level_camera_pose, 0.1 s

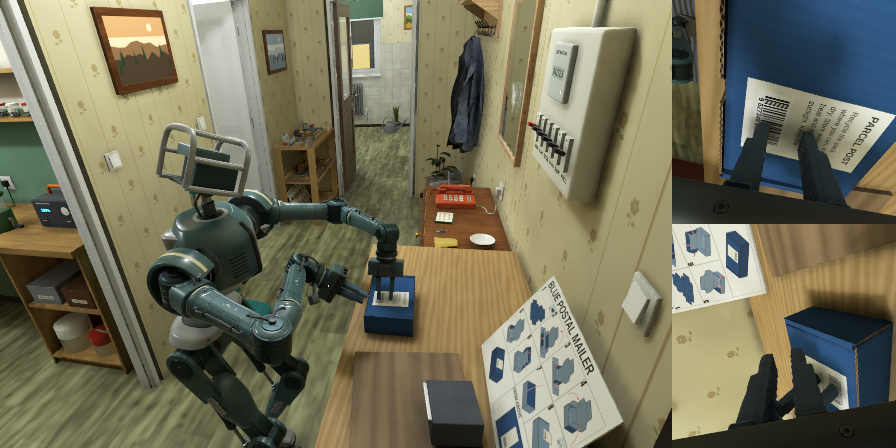R 29 698 922, 86 50 -10, -50 86 9, 14. L 109 772 1018, -8 96 -27, 98 2 -20, 28. Base. Camera 856, -3 44 90, 100 7 0
R507675481586550490450586509014 L527693505492596473598502480028 B500500500

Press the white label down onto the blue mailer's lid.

R508671480586551490450586509054 L527691505491596474598503480060
